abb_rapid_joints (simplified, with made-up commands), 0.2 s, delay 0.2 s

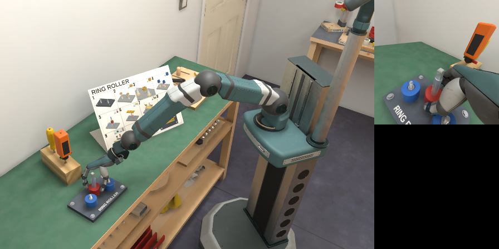R joints 3 61 71 2 42, 820 -1 53, 28 39 -88, 82 -57 0, 45, tips 16 16 124, 21 75 126, 4 76 125. Torso joints 670. Base. Camera 912 993 1133, -33 -71 -62, -92 38 7
MoveAbsJ [2.6,60.6,71.3,2.5,42.1], v10, fine, tool0;
g_MoveTo 44.7;
Set_thumb [15.8,15.8,124.4];
Set_index [20.9,75.2,125.6];
Set_middle [3.8,75.7,125.2];
Set_torso [669.6];
Set_base [0.0,0.0,0.0];

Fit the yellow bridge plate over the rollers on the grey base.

MoveAbsJ [2.7,59.6,71.8,3.0,42.0], v20, fine, tool0;
g_MoveTo 45.9;
Set_thumb [15.3,16.1,124.4];
Set_index [20.9,77.2,125.6];
Set_middle [3.9,76.5,125.1];
